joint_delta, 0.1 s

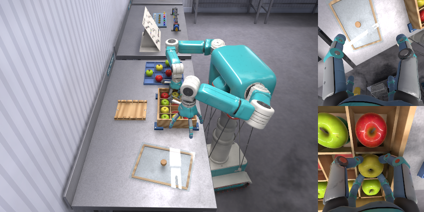R joints 81 41 -70 114 -93 94 56, 381 -113 58, 0 -6 -100, -84 -54 3, 46, tips 0 -30 122, 30 0 122, 0 29 122, -30 0 122. L joints 109 79 -82 85 -67 105 -58, 467 386 295, 0 0 -100, 0 -100 0, 126, tips 0 73 123, 73 0 123, 0 -73 123, -73 0 123. Torso joints 393. Base. Camera 730 1081 1067, -14 -73 -67, -98 20 0

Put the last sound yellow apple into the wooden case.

R496498496501494497502485t500506498i490498497m500493497r509498498 B500500500
